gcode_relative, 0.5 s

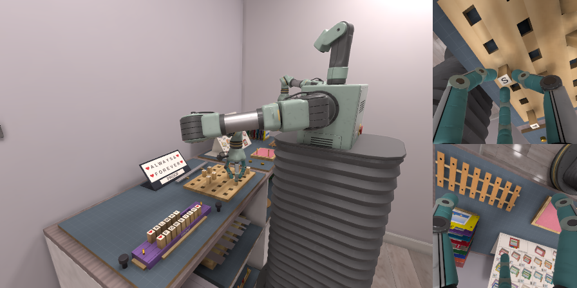R 471 -643 279, 0 0 -100, 0 100 0, 142, tips 0 -82 147, 71 41 147, -71 41 147. L 365 150 71, 0 0 -100, 99 17 0, 27, tips 0 21 147, 20 -11 146, -18 -11 147. Base. Camera -131 872 492, 62 -73 -28, -77 -64 -2

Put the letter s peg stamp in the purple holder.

T2 G91 G1 X-0.1 Y-0.2 Z5.0 A0.0 B0.0 C0.0 S3.3
T2 M100 (thumb) 0.0 -6.3 0.0
T2 M100 (index) -2.5 0.9 0.1
T2 M100 (middle) 2.8 0.9 0.0
